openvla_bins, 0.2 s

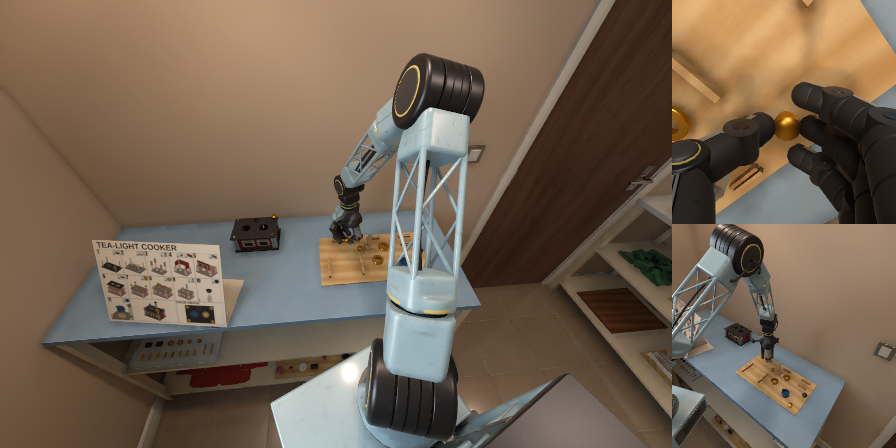R 47 58 1069, 1 71 70, -75 -46 47, 19, tips 0 -20 175, 30 15 177, 0 23 179, -30 15 177. Base. Camera 1756, 0 -71 -70

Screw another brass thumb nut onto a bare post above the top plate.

103 107 116 129 100 103 8 128 128 128 128 128 128 128 127 128 128 128 128 128 128 128
